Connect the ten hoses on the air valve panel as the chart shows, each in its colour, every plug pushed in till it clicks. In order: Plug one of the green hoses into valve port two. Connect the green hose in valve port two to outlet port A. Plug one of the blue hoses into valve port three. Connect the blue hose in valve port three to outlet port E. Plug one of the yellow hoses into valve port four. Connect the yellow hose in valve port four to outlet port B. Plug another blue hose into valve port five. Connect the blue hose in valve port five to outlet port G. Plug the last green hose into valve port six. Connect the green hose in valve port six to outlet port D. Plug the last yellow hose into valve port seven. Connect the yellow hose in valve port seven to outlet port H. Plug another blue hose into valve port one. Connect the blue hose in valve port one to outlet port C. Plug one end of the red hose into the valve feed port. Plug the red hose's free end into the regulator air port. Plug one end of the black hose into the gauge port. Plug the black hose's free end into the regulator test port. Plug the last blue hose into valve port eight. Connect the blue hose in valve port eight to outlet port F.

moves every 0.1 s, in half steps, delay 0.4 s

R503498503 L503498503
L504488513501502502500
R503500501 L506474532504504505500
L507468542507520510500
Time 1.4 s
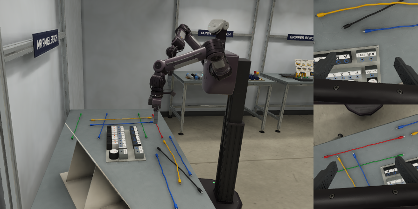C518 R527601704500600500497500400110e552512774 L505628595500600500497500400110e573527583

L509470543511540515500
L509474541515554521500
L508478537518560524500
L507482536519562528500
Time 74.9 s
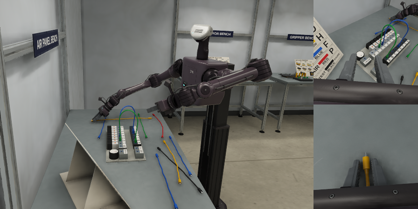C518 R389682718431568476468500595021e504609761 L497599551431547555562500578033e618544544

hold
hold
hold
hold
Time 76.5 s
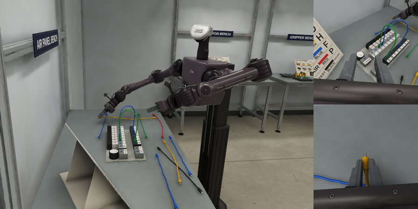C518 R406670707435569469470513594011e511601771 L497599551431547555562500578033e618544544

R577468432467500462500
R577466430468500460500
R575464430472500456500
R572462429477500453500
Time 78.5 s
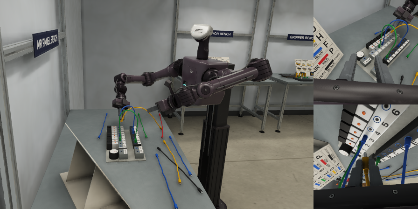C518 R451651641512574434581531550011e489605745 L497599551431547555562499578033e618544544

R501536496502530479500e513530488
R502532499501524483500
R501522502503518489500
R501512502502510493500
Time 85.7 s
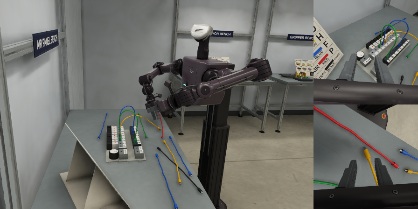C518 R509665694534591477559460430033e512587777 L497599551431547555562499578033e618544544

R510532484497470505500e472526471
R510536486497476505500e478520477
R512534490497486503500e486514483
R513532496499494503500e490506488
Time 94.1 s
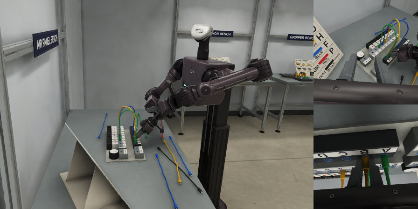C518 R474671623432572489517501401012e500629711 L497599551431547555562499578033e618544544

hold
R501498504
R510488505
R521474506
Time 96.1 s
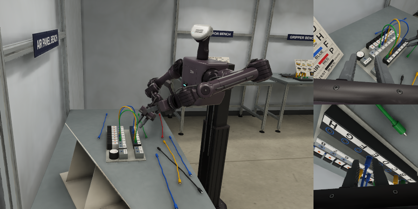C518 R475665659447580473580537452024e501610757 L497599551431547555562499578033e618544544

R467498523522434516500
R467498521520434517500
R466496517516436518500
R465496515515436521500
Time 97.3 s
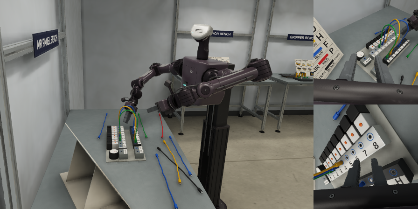C518 R452664671473581448523558578021e505588772 L497599551431547555562499578033e618544544

R456494495504440532500
R456494493503440535500
R457498490501440537500
R454496487499442538500
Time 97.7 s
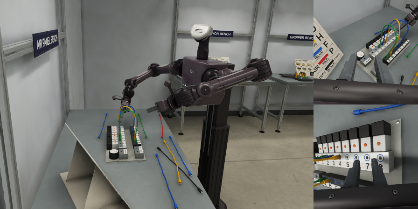C518 R441663670483578439464552577021e501589768 L497599551431547555562500578033e618544544

R454498487497442539500
R452500486496442539500
R452504481496444539500
R454506479494446540500
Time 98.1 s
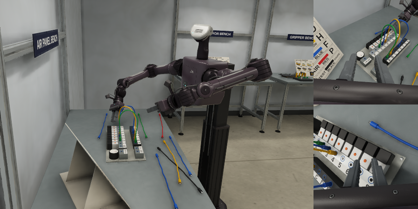C518 R432662667490575434426538555021e494590761 L497599551431547555562500578033e618544544

R455512476495454537500
R461518477496464528500
R474522477497480516500
R486524481
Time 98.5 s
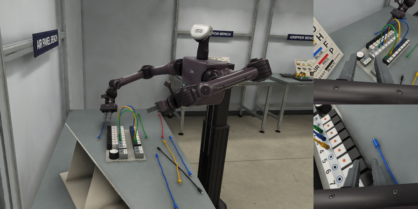C518 R421663663498570428402514516021e486591749 L497599551431547555562500578033e618544544

R498516492
R502504499
hold
hold
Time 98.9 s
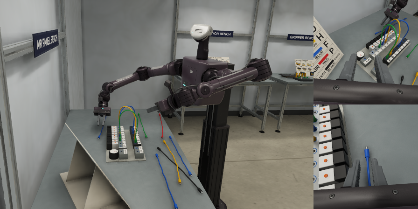C518 R414669658502568427400500498021e480592737 L497599551431547555562499578033e618544544

R502512493501500502500
R501526483
R503532476
R504532474
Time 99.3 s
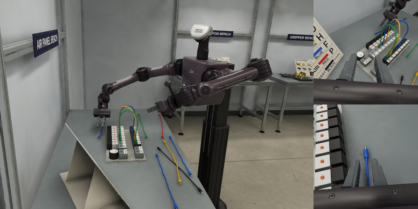C518 R414669658501568427400500499021e480592737 L497599551431547555562500578033e618544544

R503530476
R502522480
R503516484
R504514486
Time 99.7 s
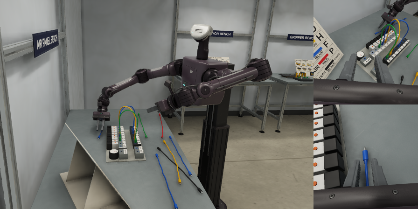C518 R414676652501568427400500498021e480596731 L497599551431547555562499578033e618544544

R503510489
R502506493
R503504497
R503502497
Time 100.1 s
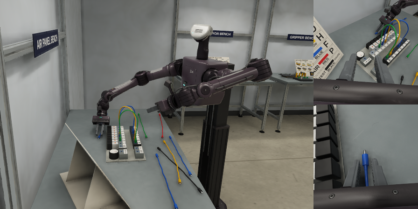C518 R414681648501568427400500499021e479598725 L497599551431547555562499578033e618544544

R502500499
hold
hold
R503498503500500500479
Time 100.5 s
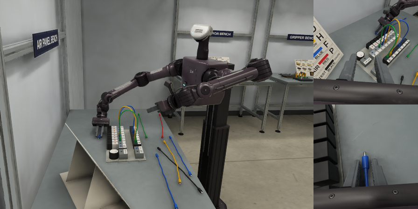C518 R414682646501568427400500499021e479599723 L497599551431547555562499578033e618544544

hold
hold
hold
hold
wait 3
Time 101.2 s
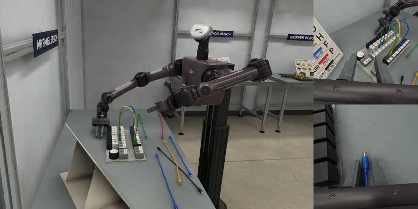C518 R414682646501568427400500499013e479599723 L497599551431547555562499578033e618544544

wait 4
R500476506
R495454512498502501500
R495438523494510495500
R498430532488520489500
R513420536483530480500
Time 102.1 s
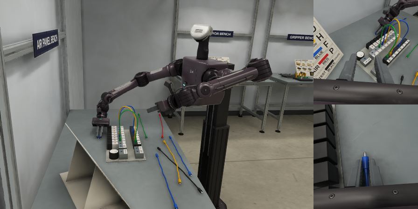C518 R414680647501568427400500499012e479598724 L497599551431547555562499578033e618544544

R534414535478538471500
R545410530481538466500
R551412524484532463500
R553416517487530460500
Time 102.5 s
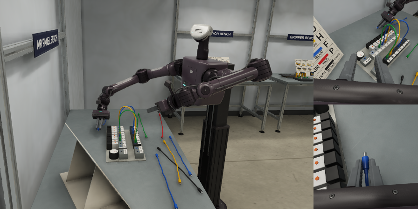C518 R414665652495563423401509513012e483595740 L497599551431547555562499578033e618544544

R555418514491528457500
R557416514494526456500
R557416514498526453500
R558418511501526449500
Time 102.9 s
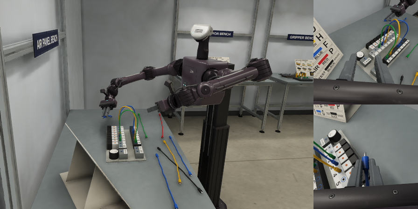C518 R426644658489555417417541538012e493593759 L497599551431547555562499578033e618544544

R555418510503528449500
R555418510506528446500
R554418510510528445500
R551422509512528444500
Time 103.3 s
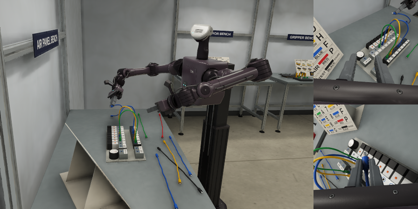C518 R437628661492557418443564551012e500587768 L497599551431547555562499578033e618544544

R547424508514528445500
R544424507514528445500e469472476
R542426506515530447500e470458478
R538432507515528453500e475456481
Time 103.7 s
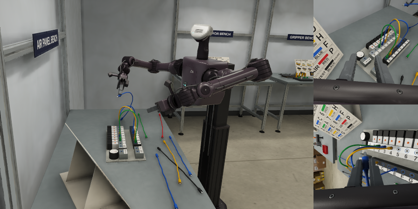C518 R448610663499564424485576564012e500582769 L497599551431547555562499578033e618544544

R532440507515524460500e478458477
R523452507510516472500e483468485
R517466507506510486500e494474489
R510482505502504493500
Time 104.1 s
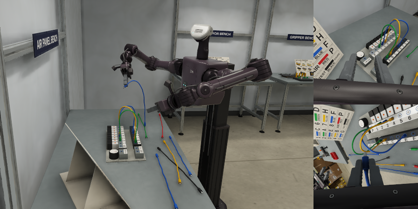C518 R457594664509571430529565570012e495574766 L497599551431547555562499578033e618544544

R505494503
hold
hold
hold
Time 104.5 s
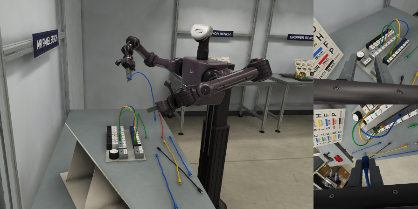C518 R461587665513573433544556570012e494568764 L497599551431547555562499578033e618544544

hold
hold
hold
hold
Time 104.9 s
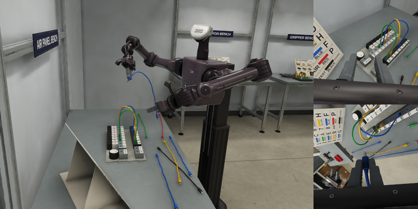C518 R461587665514573433544556570012e494568764 L497599551431547555562499578033e618544544

hold
hold
hold
hold
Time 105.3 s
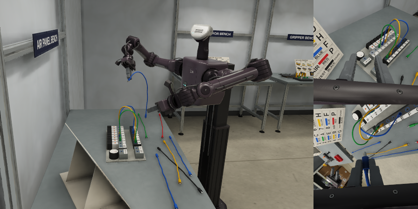C518 R461587665514573433544556570012e494568764 L497599551431547555562499578033e618544544

hold
hold
hold
hold
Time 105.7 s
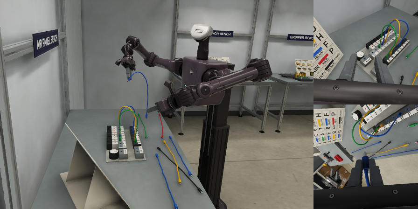C518 R461587665514573433544556570012e494568764 L497599551431547555562499578033e618544544

hold
R500520500e504500505
R497544499496500501500e515506514
R496564495492500502500e519518521
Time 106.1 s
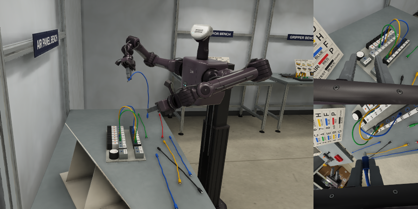C518 R461587665514573433544556570012e494568764 L497599551431547555562499578033e618544544

R494578495492500502500e518524517
R491590492490498503500
R491594490490498503500
R487598493492498502500
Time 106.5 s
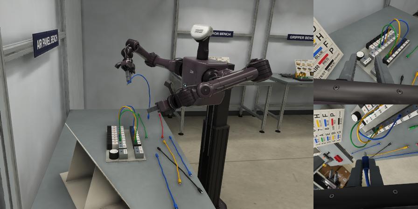C518 R460598664513571431543559569012e497570767 L497599551431547555562500578033e618544544

R485598498496498501500
R489600504504496499500
R490598507510496499500
R487586498512498498500
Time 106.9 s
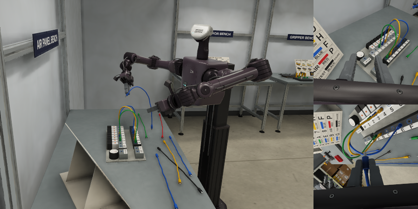C518 R457617662513567427541563566012e499576769 L497599551431547555562499578033e618544544

R485570486513502496500
R487542473510514486500
R489518464508530479500
R489514464509538474500
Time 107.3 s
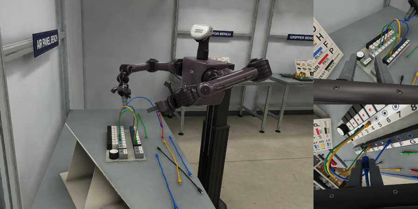C518 R454638662516571431540559570012e495581765 L497599551431547555562500578033e618544544

R490516468506540471500
R491524471506540471500
R490530474506540471500
R493534477506540471500
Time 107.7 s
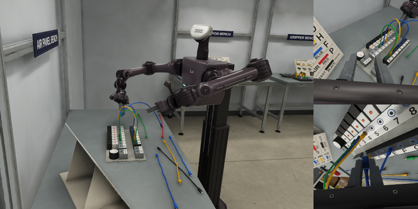C518 R451645655515573434561546565012e490585758 L497599551431547555562499578033e618544544

R495536483504542472500
R498540488504540472500
R500540492502536474500
R499536496502530479500e500514492
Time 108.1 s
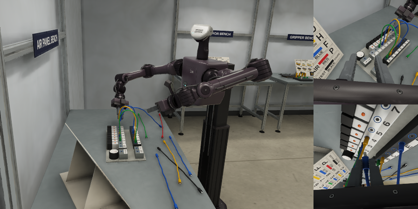C518 R448652648511573433586527543012e488591753 L497599551431547555562499578033e618544544

R500530500501524483500
R500520500500518487500
R503514501501510491500
R503506503501504496500
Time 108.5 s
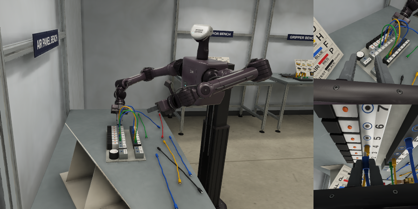C518 R448661646507573432598507518012e489595752 L497599551431547555562499578033e618544544

hold
hold
hold
hold
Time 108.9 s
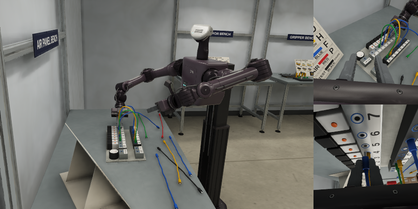C518 R448665646506573432600500508012e489597751 L497599551431547555562499578033e618544544

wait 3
R503502501
R502506499
R503508501500498500500
R503508501
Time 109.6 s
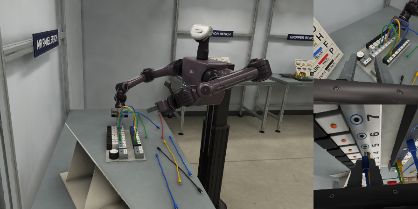C518 R448664646506573432600500508012e489597751 L497599551431547555562499578033e618544544

R503508501
R501510502
R501510502
R503508501499500498500
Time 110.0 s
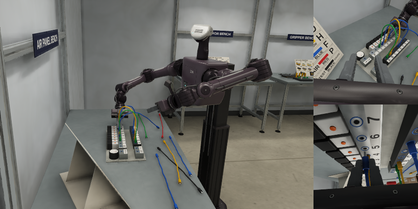C518 R448666646506573432600500509012e489598751 L497599551431547555562499578033e618544544

R503508501
R501510502
R501512502
R503514501
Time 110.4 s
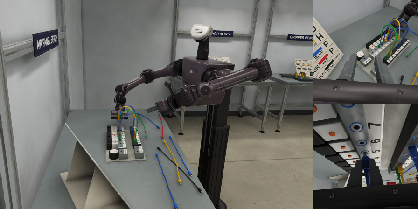C518 R448668646507573432600499509012e489598750 L497599551431547555562500578033e618544544

R503516501
R503518501
R503520501
R503520501
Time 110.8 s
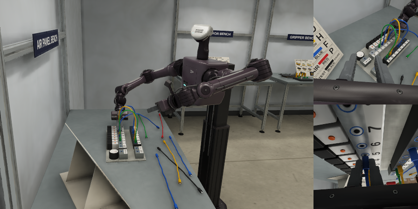C518 R448670646507573432600499510012e489599750 L497599551431547555562500578033e618544544

R503522501
R503524501
R503520501
R503516501
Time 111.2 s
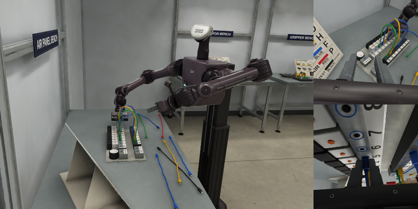C518 R448671646507572431600499510012e489600749 L497599551431547555562500578033e618544544

R503512501
R503506501
hold
hold
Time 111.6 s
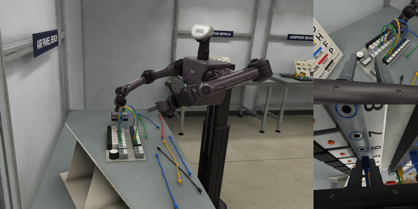C518 R448671646507572431600499510012e489600749 L497599551431547555562500578033e617544544

R503500501
R503496501503500501514
R503496501503500501512
R503494501500500500500
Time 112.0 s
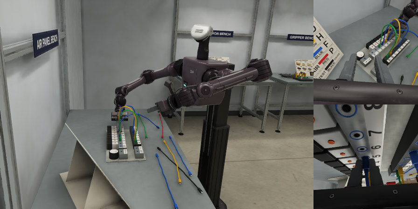C518 R448671646507572431600499510012e489600749 L497599551431547555562499578033e618544544

hold
hold
R501500502
R501498504
